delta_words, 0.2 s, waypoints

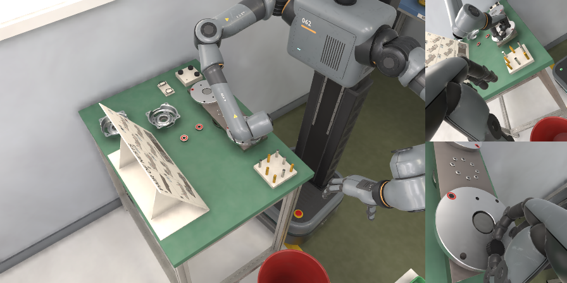R 126 1064 869, 0 100 1, 13 -1 99, 9, tips 18 28 108, 25 63 109, 6 45 64, -14 43 57. L 352 883 488, 0 100 0, 68 0 -73, 96, tips 17 13 122, 29 -106 123, 6 -107 125, -18 -107 121. Base. Camera 1124, -2 78 62, 100 3 0

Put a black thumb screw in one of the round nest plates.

R down 1 near 2 cw 28 close 9t502507498i500493497m500500501r500500500 L right 0 tipaway 0 B500500500
